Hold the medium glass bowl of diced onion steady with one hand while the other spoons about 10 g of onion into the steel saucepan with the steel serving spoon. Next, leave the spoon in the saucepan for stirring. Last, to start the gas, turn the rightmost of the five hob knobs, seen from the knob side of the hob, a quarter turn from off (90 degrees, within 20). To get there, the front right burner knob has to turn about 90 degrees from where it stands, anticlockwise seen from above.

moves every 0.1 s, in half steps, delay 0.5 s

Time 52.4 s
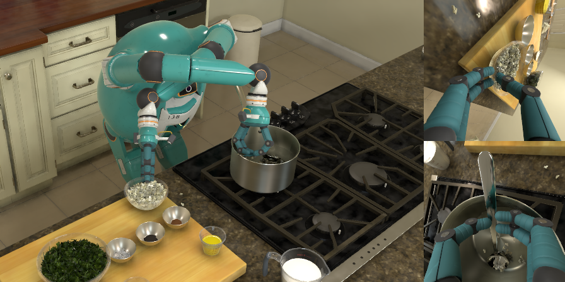C535 R540755608497587450417526549005t500487630i512509630m488509631e467703638 L464772599504568427504427432000t500509645i512492646m488492646e508723699

hold
hold
hold
hold
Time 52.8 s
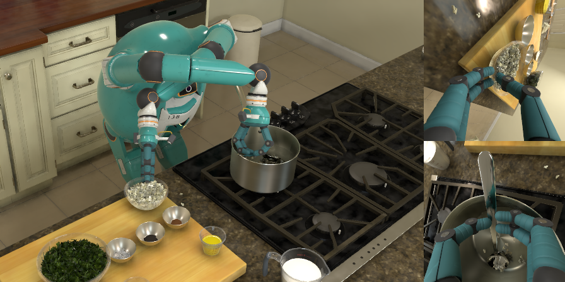C535 R540755608497587450417526549005t500487630i512509630m488509631e467703638 L464772599504568427504427432000t500509645i512492646m488492646e508723699

hold
hold
hold
hold
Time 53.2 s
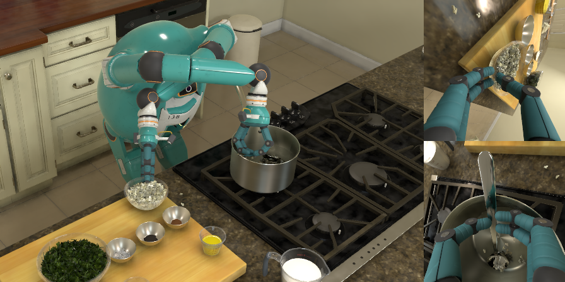C535 R540755608497587450417526549005t500487630i512509630m488509631e467703638 L464772599504568427504427432000t500509645i512492646m488492646e508723699

hold
hold
hold
hold
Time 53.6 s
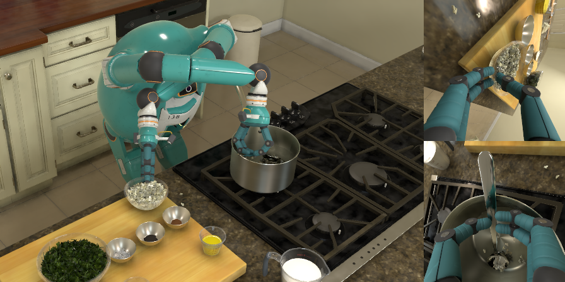C535 R540755608497587450417526549005t500487630i512509630m488509631e467703638 L464772599504568427504427432000t500509645i512492646m488492646e508723699

hold
hold
hold
hold
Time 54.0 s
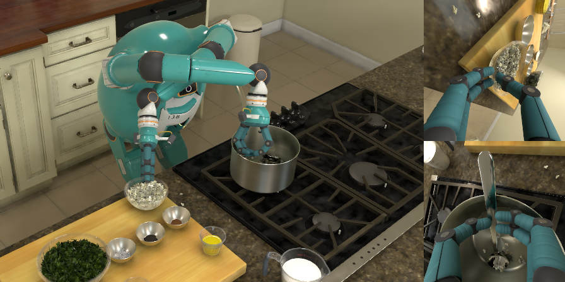C535 R540755608497587450417526549005t500487630i512509630m488509631e467703638 L464772599504568427504427432000t500509645i512492646m488492646e508723699

hold
hold
hold
hold
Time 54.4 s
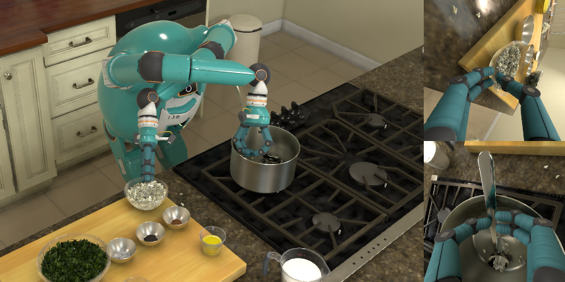C535 R540755608497587450417526549005t500487630i512509630m488509631e467703638 L464772599504568427504427432000t500509645i512492646m488492646e508723699

hold
hold
hold
hold
